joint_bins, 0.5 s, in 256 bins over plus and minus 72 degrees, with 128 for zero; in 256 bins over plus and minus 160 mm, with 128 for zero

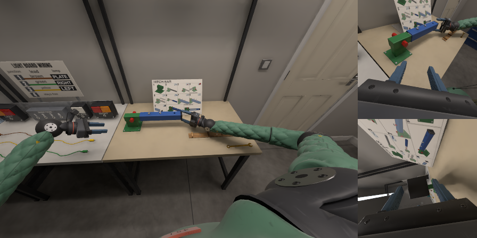R joints 25 65 -51 108 -123 -15 94, 768 -333 95, 79 62 1, 0 1 -100, 75. L joints 33 47 -32 110 -86 61 -40, 751 181 181, 23 -82 -53, -96 -27 0, 55. Torso joints 709. Camera 139 -34 676, 69 -29 -66, -39 -92 0

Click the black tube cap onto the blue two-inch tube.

127 147 130 142 137 145 130 175 128 128 128 128 128 128 128 127 128
